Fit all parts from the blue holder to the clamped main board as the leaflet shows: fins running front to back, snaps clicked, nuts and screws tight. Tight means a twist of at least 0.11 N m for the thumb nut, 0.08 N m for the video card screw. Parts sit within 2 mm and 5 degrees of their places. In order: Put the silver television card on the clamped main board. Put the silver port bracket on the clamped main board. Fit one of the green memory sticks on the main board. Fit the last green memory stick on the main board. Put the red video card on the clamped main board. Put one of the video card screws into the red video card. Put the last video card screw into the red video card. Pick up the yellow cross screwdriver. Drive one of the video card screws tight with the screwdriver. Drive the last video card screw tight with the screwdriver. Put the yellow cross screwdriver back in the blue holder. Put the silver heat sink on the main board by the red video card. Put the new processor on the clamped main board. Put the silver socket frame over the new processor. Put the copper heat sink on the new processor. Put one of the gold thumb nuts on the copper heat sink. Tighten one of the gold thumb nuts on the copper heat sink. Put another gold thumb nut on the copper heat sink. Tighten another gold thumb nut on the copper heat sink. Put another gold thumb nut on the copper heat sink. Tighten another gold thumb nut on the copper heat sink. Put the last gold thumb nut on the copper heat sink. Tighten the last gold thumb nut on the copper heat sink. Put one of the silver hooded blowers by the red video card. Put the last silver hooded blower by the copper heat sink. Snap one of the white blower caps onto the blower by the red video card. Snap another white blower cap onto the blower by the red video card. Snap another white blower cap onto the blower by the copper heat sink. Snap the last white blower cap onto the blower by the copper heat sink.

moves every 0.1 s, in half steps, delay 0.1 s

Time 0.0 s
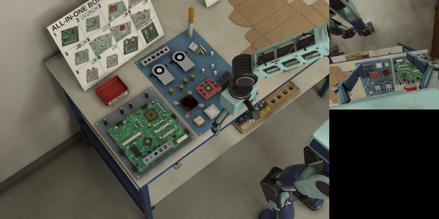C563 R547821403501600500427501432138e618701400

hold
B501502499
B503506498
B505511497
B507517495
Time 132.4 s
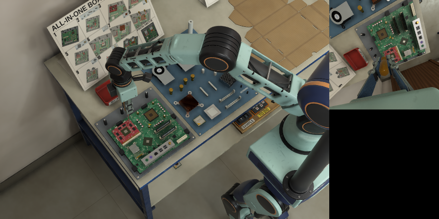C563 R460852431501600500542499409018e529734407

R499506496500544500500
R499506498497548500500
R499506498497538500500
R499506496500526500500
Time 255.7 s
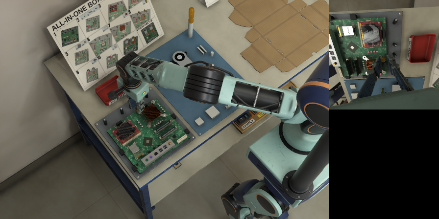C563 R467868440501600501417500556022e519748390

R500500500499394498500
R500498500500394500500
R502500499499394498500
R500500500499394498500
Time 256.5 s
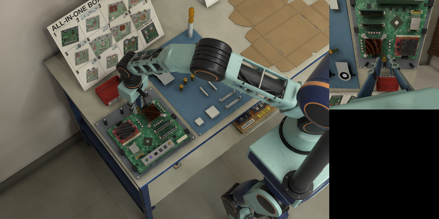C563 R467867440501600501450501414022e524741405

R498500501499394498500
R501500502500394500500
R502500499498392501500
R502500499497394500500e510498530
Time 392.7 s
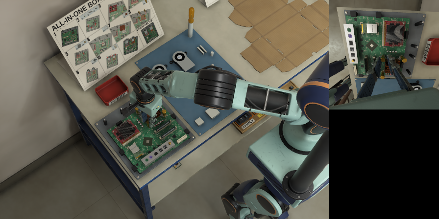C563 R478868425500600501414500551023e525737382

hold
R500500500500500500477
hold
hold
hold
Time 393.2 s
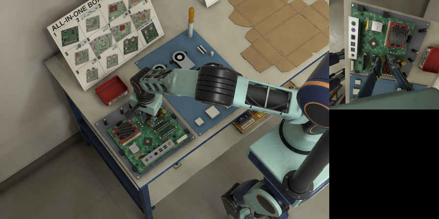C563 R478868425500600501410500543023e525737383

hold
hold
hold
hold
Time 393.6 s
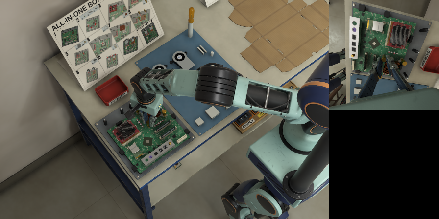C563 R479868425501600501410500544015e525737383

hold
hold
R494498502500536503500
R494498502500572503500
R494498502501584502500
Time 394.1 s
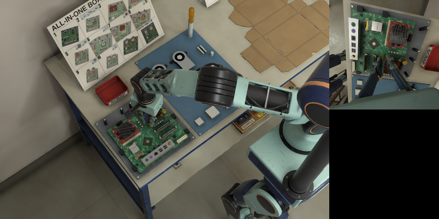C563 R479868425501600500415500553014e525738382

R492498503501582502500
R492498503501578502500e494520469
R494498505502566503500e496516472
R494498505502544503500e498510481
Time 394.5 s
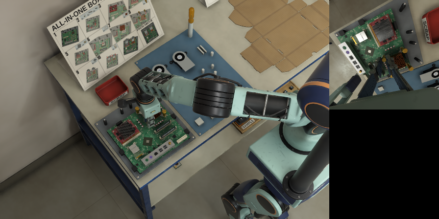C563 R479868425501600500460501591015e524741376

R495498506502524503500
R496498505501516502500
R498498507501512502500
R498498507501512502500
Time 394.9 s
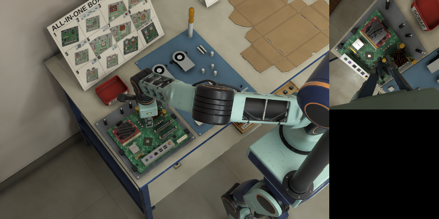C563 R478868424501600500481500598014e523743374

R498498507501512502500
hold
hold
R496498505501522502500
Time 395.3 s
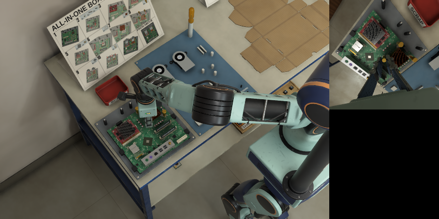C563 R478868424501600500488500599014e523743373

R496498508501542502500
R498498507501546502500
R498498507503544500500
R498498507503528500500
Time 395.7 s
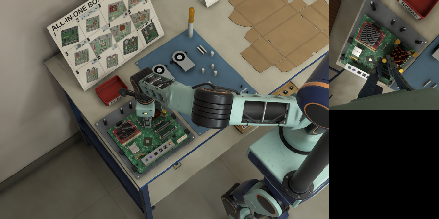C563 R478868425500600500511500599015e523744372

hold
hold
R499498506501522502500
R499498506501540502500
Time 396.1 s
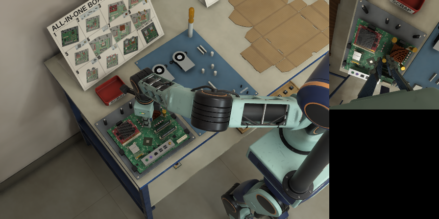C563 R478868425501600500523500597014e523745371

R499498506501546502500e498514481
R499498506501544502500
R501498504502530499500
hold
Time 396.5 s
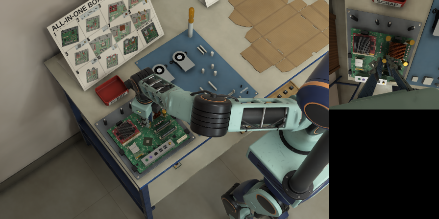C563 R478868425500600500551500586014e522748368

hold
hold
R501498504501524502500
R501498504501542502500
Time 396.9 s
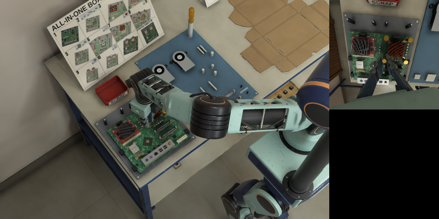C563 R478868425501600500555499583014e522748368

R501498504500532500500
R500498503500506500510
R501498502502466499508
R501500502502430499500
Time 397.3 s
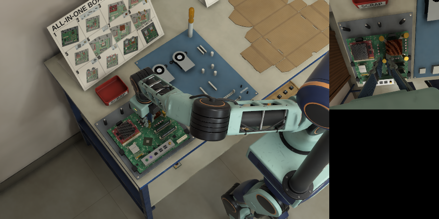C563 R478868425500600500570500572017e522749367

R499500498502416499500e503484518
R499500498502420499500
R502500499500450500500
R500500500500484500500
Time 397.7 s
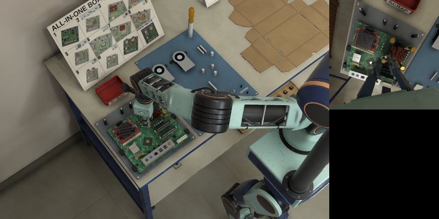C563 R478868425500600501520499598023e523745370

hold
R500500500500500500477
hold
hold
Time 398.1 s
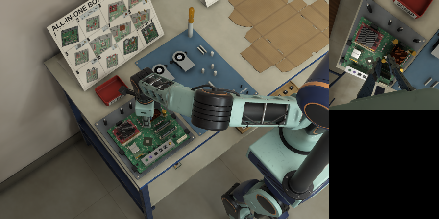C563 R478868425500600501512499599020e523745371

hold
hold
hold
R502498506500518500500
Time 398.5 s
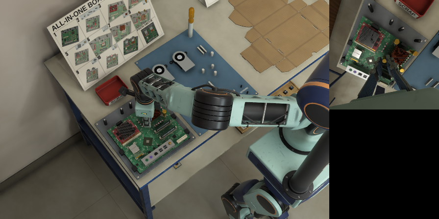C563 R478868425500600500512500599014e523745371

R502498506500530500500
R499498506502524499500
R499498506
hold
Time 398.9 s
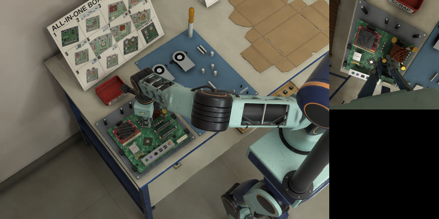C563 R478868425500600500525500597014e523746371

hold
R499498506501508502500
R499498506501516502500
hold
